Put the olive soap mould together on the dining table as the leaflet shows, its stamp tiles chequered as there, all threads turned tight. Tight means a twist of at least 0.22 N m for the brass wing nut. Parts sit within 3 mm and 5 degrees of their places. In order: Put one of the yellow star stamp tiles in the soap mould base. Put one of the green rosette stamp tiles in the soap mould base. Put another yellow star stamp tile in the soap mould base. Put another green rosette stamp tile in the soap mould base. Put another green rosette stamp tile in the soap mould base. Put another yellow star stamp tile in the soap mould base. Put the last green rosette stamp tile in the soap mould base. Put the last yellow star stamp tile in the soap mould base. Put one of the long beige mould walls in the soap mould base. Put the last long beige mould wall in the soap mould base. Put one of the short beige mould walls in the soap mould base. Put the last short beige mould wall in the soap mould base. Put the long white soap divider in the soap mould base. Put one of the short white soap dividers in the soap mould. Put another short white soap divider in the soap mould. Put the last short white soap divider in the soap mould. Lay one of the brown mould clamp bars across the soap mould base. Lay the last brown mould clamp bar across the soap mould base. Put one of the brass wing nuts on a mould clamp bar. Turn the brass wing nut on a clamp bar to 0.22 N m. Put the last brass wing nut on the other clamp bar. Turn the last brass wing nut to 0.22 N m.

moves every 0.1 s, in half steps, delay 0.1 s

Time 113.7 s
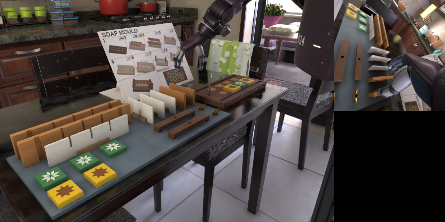C525 R516560461499600506401500486062t512502605i518577605m503577605r489577602l478576591e591476476

R431518414496472501500
R431520414496474501500
R431522414498474501500
R432524416498474501500
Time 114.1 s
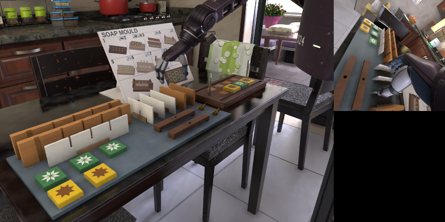C525 R502563443499600504406500466062t512502605i518577605m503577605r489577602l478576591e577492481

R432526416498476501500
R431526418498476501500e417590472
R429528419498476501500
R429530420500476500500
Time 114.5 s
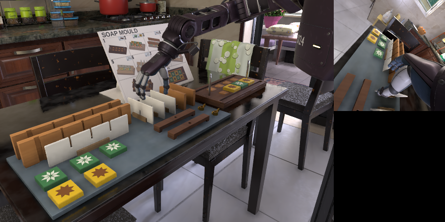C525 R488569425499600502414500449062t512502605i518577605m503577605r489577602l478576591e560515477

R431534420500478500500
R431536420498478501500
R432540424498478501500
R442542436500482500500
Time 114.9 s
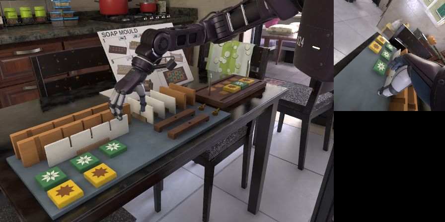C525 R471577406500600500426500433062t512502605i518577605m503577605r489577602l478576591e537531461

R457542452500486500500
R475538470499492502500
R490528488
R499518498501500502500
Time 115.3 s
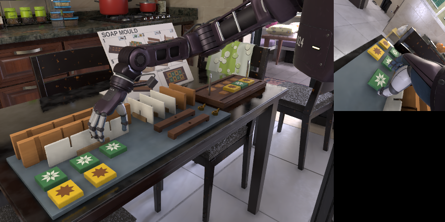C525 R463585397500600500432500427062t512502605i518577605m503577605r489577602l478576591e531535453

R502510499
R502506499
hold
hold
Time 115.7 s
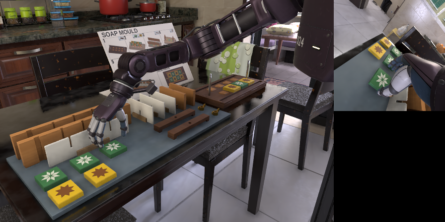C525 R462588397500600500432500426062t512502605i518577605m503577605r489577602l478576591e531537452

hold
R501498498
R501500498
R501508498
R502520499
R500526500
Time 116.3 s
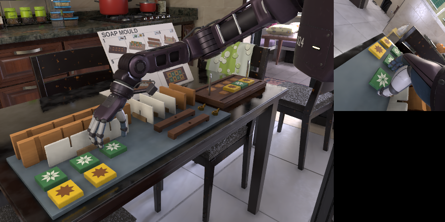C525 R463589397500600500432500427062t512502605i518577605m503577605r489577602l478576591e531537452

R499526498t500504500i500496500m500495500r500495500l499496500
R501522498l499495500
R501516498t500504500i500496500m500495500r500495500
R501508498500500500500t500504500i500496500m500495500r500495500
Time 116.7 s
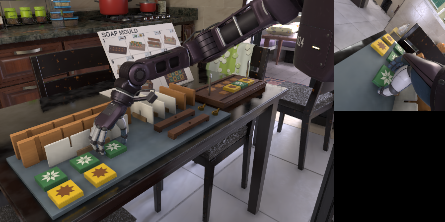C525 R462595397500600500432500427056t513505605i518574605m503573605r489573602l477572593e532539451

Rt500504500i500496500m500495500r500495500l500497500
R502500499t500501500i500496500m500495500r500495500l500495500
Rt500502500i500499500m500499500r500496500l500497500
Rt500509500i500497500m500499500r500499500
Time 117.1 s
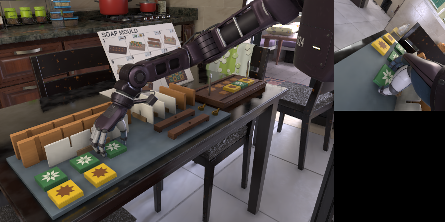C525 R462596397500600500432500427052t513505605i518570606m503569605r489568602l477566592e532539450

Rt500516499i500495500m500498500r500499500
Rt500517498i500494499m500497499
Rt500517498i500492499m500495499l500499500
R499498498t500516498i500491499
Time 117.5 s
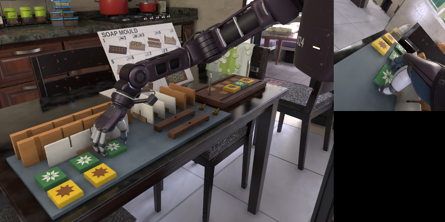C525 R463596397500600500432500427049t513508605i518570605m503570605r489569603l477567592e532539450

R499490498
R502478499
R510454505500504500500
R518434513499508498500
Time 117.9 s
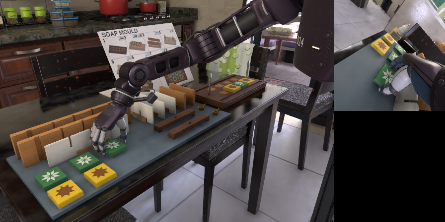C525 R463592397500600500432500427049t513508605i518570605m503570605r489569603l477566592e532538452

R539430533499516498500
R556436550499522498500
R568448564499528498500
R571460567499532498500
